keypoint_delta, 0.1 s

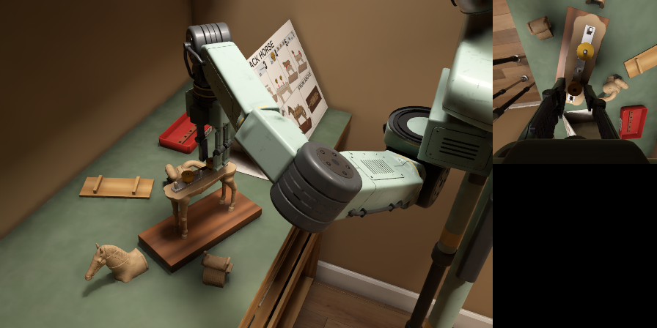R -56 600 822, 0 100 0, -84 0 54, 32. Base. Camera 792, 1 60 80, 100 -2 0

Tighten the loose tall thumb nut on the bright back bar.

R500500500508500525491500475 B500500500
